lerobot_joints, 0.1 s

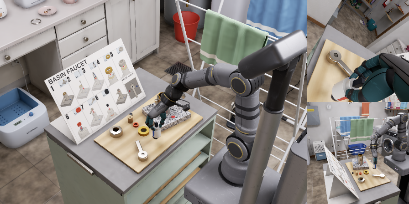R joints 6 2 2 126 48 47 -98, 406 75 106, 0 -1 -100, 47 88 -1, 17, tips 13 25 104, 20 54 105, 5 54 105. Torso joints 536. Base. Camera -319 912 1212, 50 -56 -66, -75 -66 0
{"j1.pos": 6.4, "j2.pos": 1.6, "j3.pos": 2.0, "j4.pos": 126.0, "j5.pos": 48.1, "j6.pos": 47.1, "j7.pos": -98.4, "grip.pos": 21, "thumb_x.pos": 12.5, "thumb_y.pos": 24.8, "thumb_z.pos": 104.1, "index_x.pos": 19.9, "index_y.pos": 54.1, "index_z.pos": 105.1, "middle_x.pos": 5.2, "middle_y.pos": 54.2, "middle_z.pos": 105.1, "t1.pos": 535.8, "forward.pos": 0.0, "left.pos": 0.0, "turn_left.pos": 0.0}

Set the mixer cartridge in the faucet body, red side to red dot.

{"j1.pos": 7.9, "j2.pos": -11.3, "j3.pos": 5.3, "j4.pos": 127.2, "j5.pos": 37.6, "j6.pos": 40.4, "j7.pos": -62.6, "grip.pos": 2, "thumb_x.pos": 14.5, "thumb_y.pos": 43.3, "thumb_z.pos": 97.7, "index_x.pos": 19.1, "index_y.pos": 44.2, "index_z.pos": 102.3, "middle_x.pos": 5.0, "middle_y.pos": 45.4, "middle_z.pos": 101.8, "t1.pos": 535.8, "forward.pos": -0.1, "left.pos": -0.1, "turn_left.pos": 0.0}
